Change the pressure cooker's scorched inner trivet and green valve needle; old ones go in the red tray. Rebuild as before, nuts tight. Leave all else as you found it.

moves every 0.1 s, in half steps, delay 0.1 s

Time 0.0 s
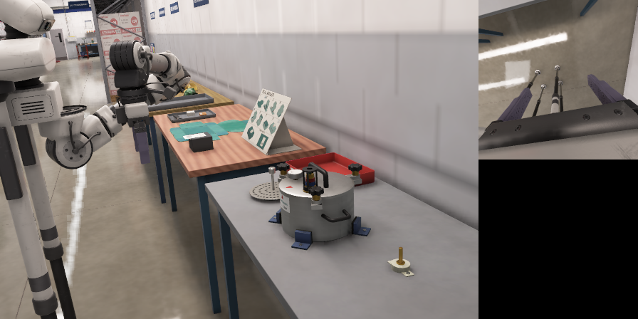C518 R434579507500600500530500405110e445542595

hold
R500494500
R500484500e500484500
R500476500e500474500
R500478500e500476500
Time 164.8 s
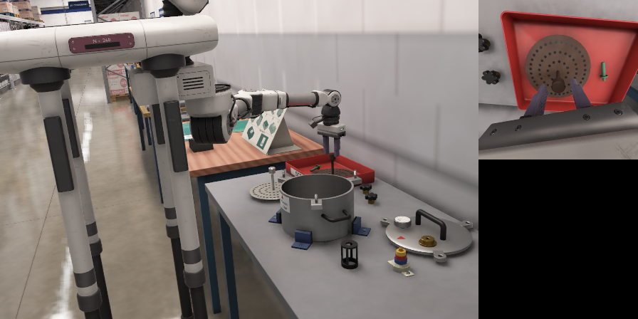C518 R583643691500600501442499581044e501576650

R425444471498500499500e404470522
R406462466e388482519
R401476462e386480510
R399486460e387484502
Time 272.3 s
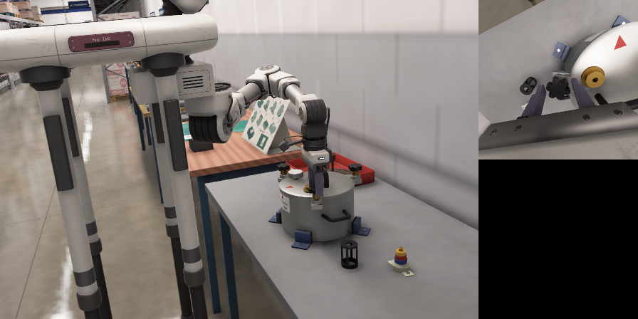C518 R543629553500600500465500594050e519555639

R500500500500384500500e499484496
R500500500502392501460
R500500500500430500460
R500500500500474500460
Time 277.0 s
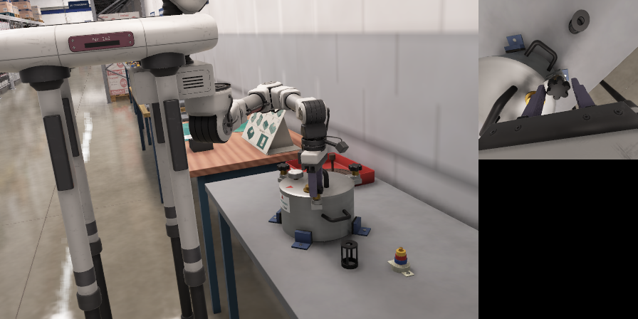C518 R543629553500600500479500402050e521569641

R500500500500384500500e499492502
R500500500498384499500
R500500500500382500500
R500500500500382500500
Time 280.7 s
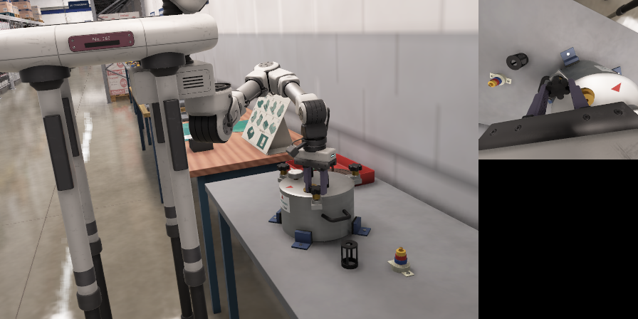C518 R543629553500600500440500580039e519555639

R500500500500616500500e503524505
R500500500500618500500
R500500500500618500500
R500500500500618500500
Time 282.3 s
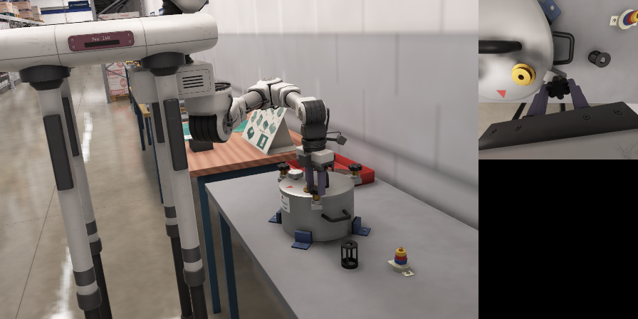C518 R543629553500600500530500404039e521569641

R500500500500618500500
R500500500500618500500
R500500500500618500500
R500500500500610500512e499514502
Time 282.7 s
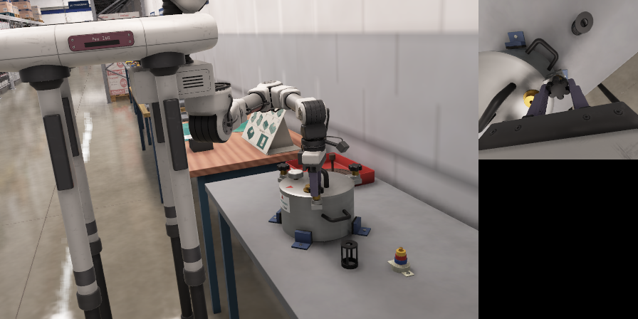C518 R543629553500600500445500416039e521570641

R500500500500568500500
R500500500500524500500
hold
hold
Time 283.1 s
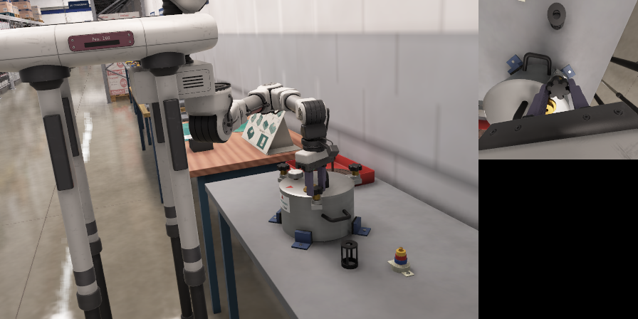C518 R543629553500600500423500437044e521572641

hold
R500500500500492500500
R500500500500452500500
R500500500500408500500
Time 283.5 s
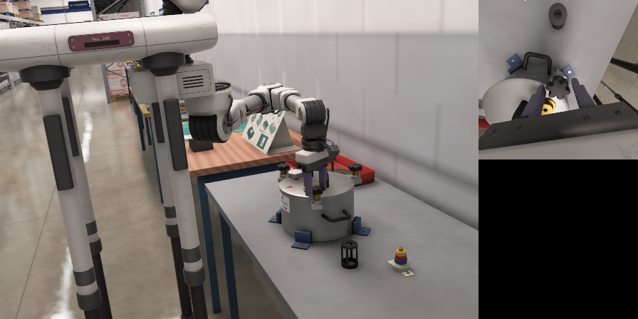C518 R543629553500600500427500432051e521572641

R500500500500388500500
R500500500500384500500
R500500500500382500500
R500500500500382500500e500494500
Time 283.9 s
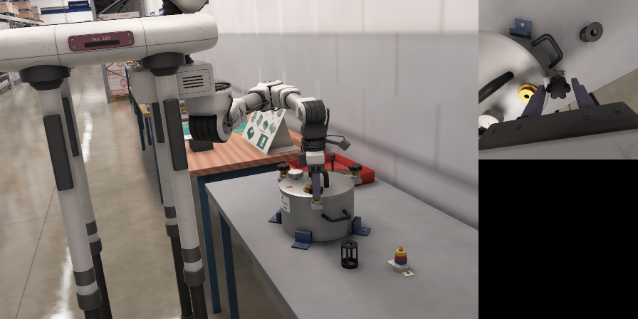C518 R543629553500600500512500401051e521568641

R500500500500384500500
R500500500500384500500
R500500500500382500500
R500500500500382500500
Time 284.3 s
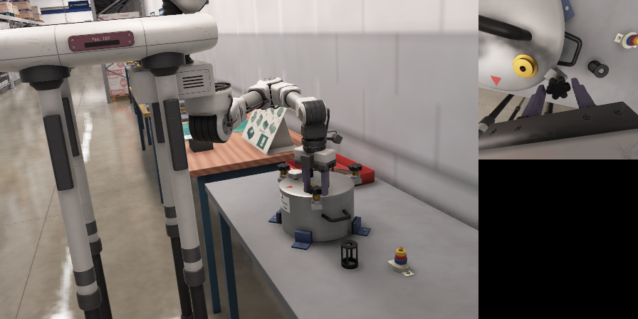C518 R543629553500600501584500445051e521566640

R500500500500382500500
R500500500500382500500e497490503
R499500502500384500500
R500500500500384500500
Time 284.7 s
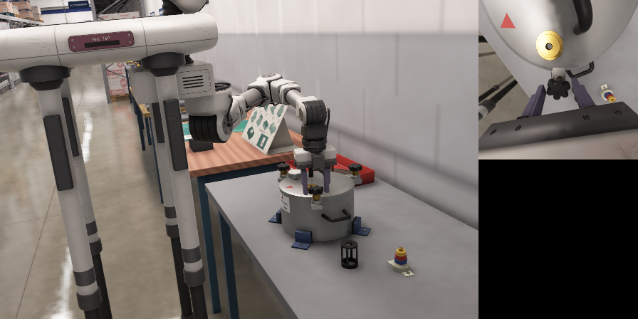C518 R543629553500600501598500518051e521564640

R500500500500382500500
R500500500500382500500e498490499
R500498500500384500500
R500500500500384500500
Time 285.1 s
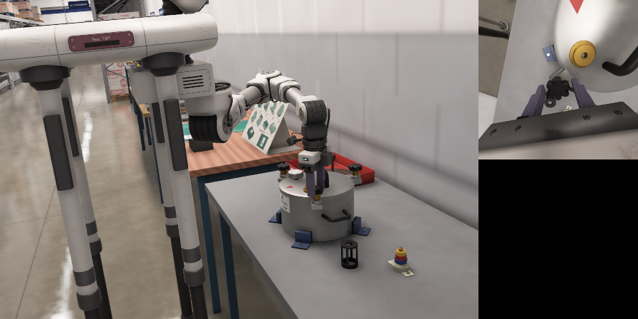C518 R543629553499600500549500587051e520561640

R500500500500382500500
R500500500500382500500
R500500500502384501500e501486496
R500500500502384501500
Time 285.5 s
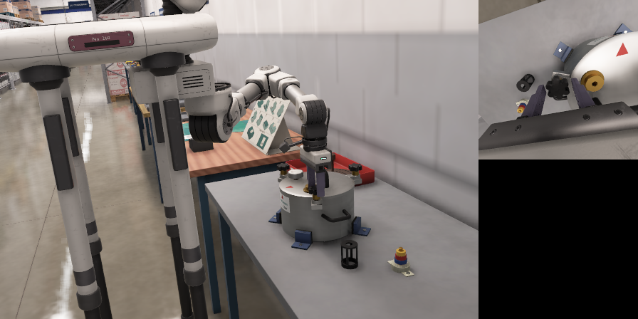C518 R543629553499600500455500589051e520557640

R500500500501382498500
R500500500501390498460
R500500500500432500460
R500500500500474500460
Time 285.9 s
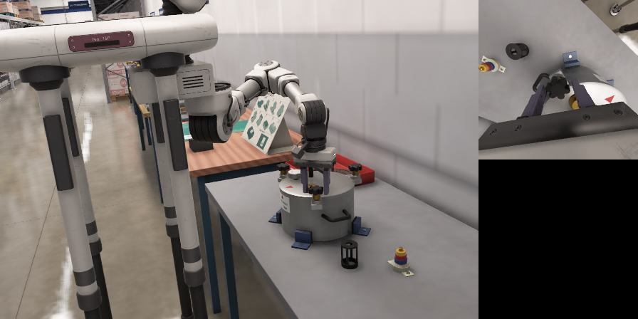C518 R543629553500600500408500540051e519553639

R500500500500496500460
R500500500500500500490
R500500500500500500490
R500500500500502500490
hold
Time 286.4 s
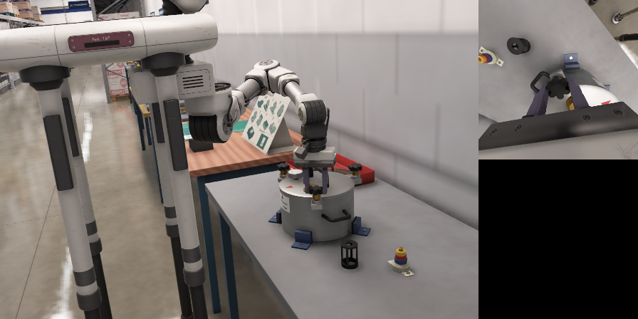C518 R543629553500600500406500535039e519553639

hold
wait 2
R500500500500548500500
R500500500500596500500e503522505
R500500500500616500500
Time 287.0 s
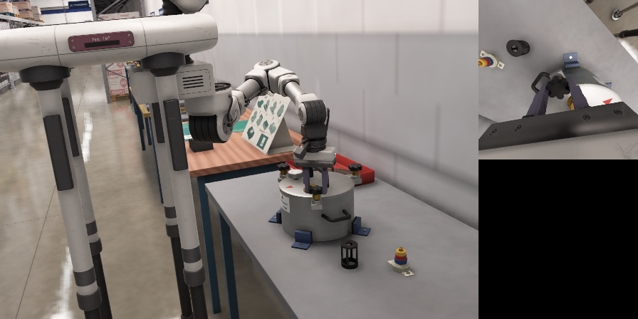C518 R543629553500600500412500548039e519553639

R500500500499616502500
R498500499499616502500
R498500499500618500500
R498500499500618500500e501520504
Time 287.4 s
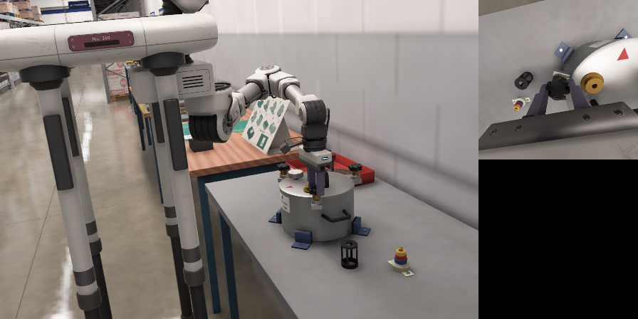C518 R543629553500600500479500598039e520558640

R498500501500618500500
R499500502500618500500
R499500502500618500500
R499500502500618500500e502520501
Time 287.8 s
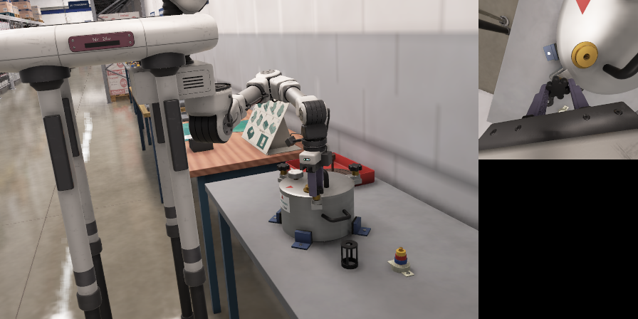C518 R543629553500600500570500572039e520562640

R499500502500618500500
R499500502500616500500
R499500502500616500500
R499500502500618500500
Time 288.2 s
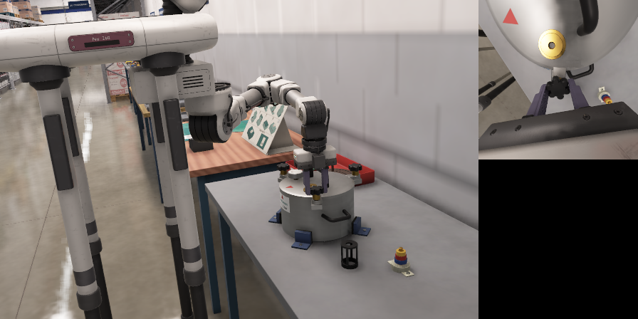C518 R543629553500600500600500493039e521565640

R499500502500618500500e499518502
R499500502500616500500
R499500502500616500500
R499500502500618500500
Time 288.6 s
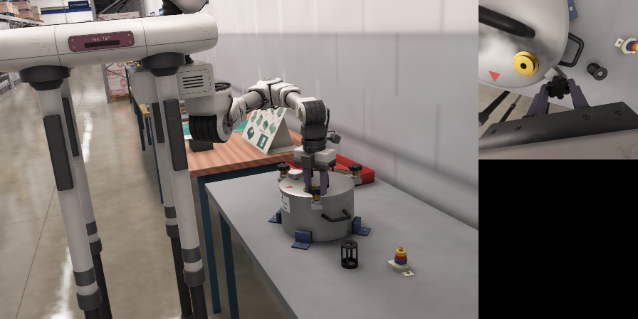C518 R543629553500600500559500419039e521568641

R502500501500618500500
R502500501500618500500e502514501
R500500500500618500500
R500500500500618500500
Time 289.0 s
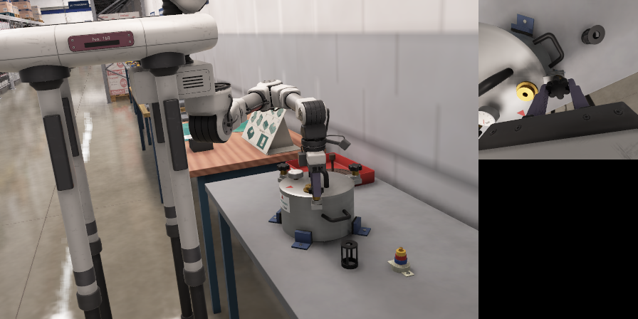C518 R543629553500600500475500403039e521570641

R500500500500610500512
R500500500500568500500
R500500500500524500500
R500500500500504500500
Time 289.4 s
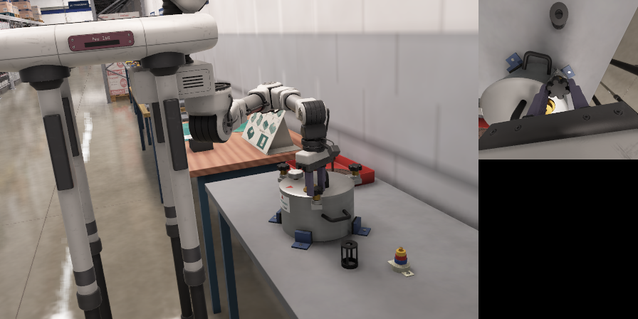C518 R543629553500600500424500435039e521571641

hold
hold
hold
hold
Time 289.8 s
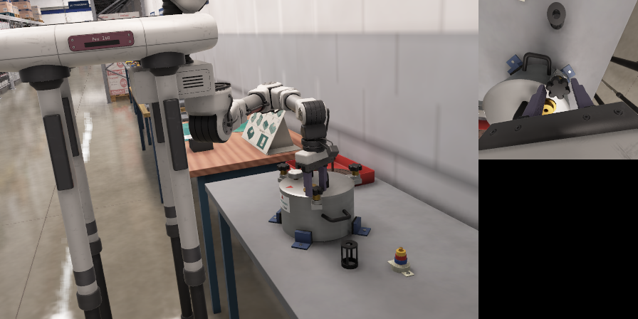C518 R543629553500600500423500437051e521571641

R500500500500492500500
R500500500500452500500e500502500
R500500500500408500500
R500500500500388500500
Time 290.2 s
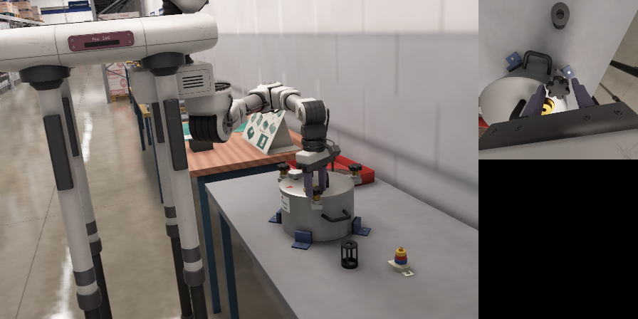C518 R543629553500600500433500426051e521571641

R500500500500384500500
R500500500500382500500
R500500500500382500500e500494500
R500500500500382500500
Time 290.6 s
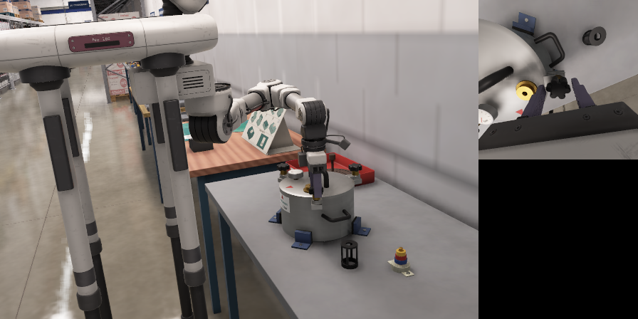C518 R543629553500600500512500401051e521569641

R500500500500382500500
R500500500500384500500
R500500500500384500500
R500500500500382500500e500492500
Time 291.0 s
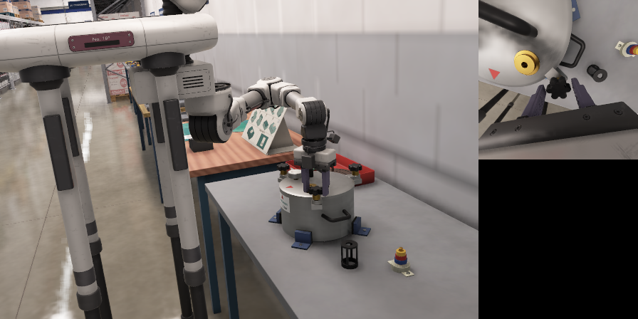C518 R543629553500600501589500454051e521566640

R500500500500382500500
R500500500500384500500
R500500500500384500500
R500500500500382500500
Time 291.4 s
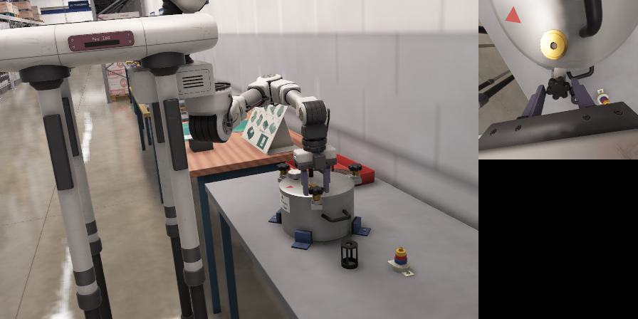C518 R543629553500600501592500539051e520563640

R500500500500382500500
R500500500500382500500e498490499
R500498500500382500500
R500500500500384500500
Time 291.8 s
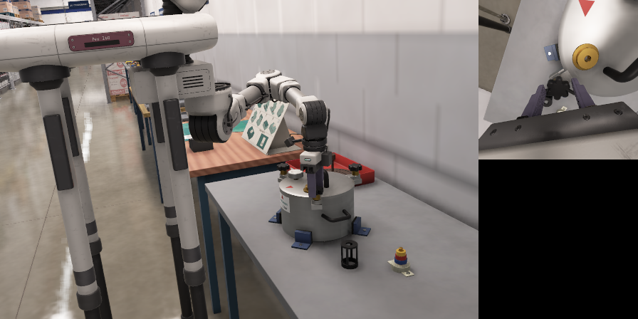C518 R543629553499600500539500592051e520561640

R500500500500384500500
R500500500502382501500
R500500500502382501500e501486496
R500500500500384500500
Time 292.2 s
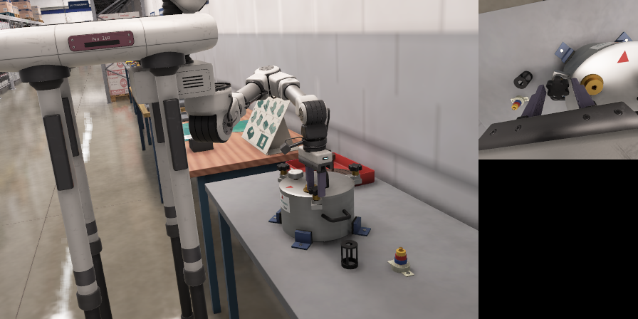C518 R543629553499600500455500589051e520557640

R500500500501392498460
R500500500500430500460
R500500500500474500460
R500500500500496500460
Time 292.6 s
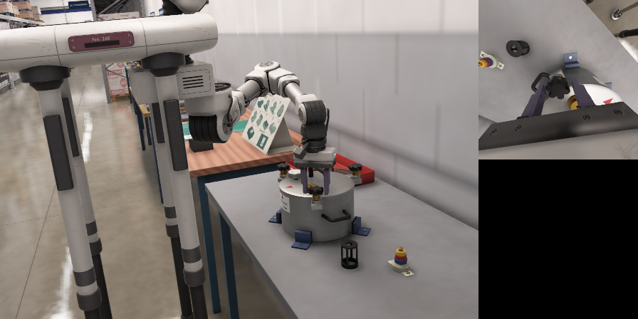C518 R543629553500600500407500537047e519554639

R500500500500502500490
R500500500500502500490
R500500500500500500490
hold
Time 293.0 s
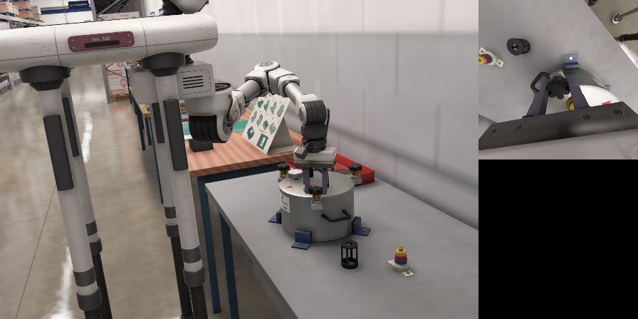C518 R543629553500600500406500535039e519554639

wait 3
R500500500500546500500
R500500500500594500500
R500500500500612500500e503522503
R500500500500612500500
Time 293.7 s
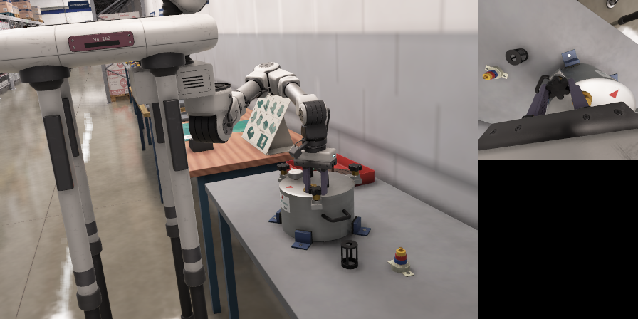C518 R543629553500600500430500572039e520557639

R500500500500612500500
R500500500500612500500
R500500500500612500500
R500500500500614500500e503520503
